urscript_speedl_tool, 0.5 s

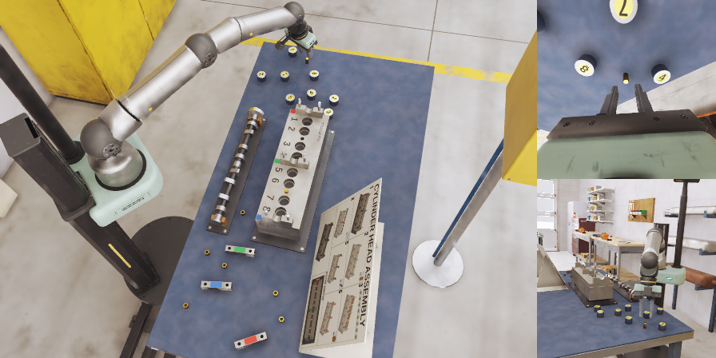R 44 1291 1295, 20 96 19, -70 0 71, 30. Base. Camera 1347, -6 86 51, 100 7 0

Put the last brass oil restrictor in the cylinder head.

speedl(in_tool([0.010, -0.002, 0.040, 0.00, 0.00, 0.00]), a=5)
rq_move(186)
set_base([0.000, 0.000, 0.000])
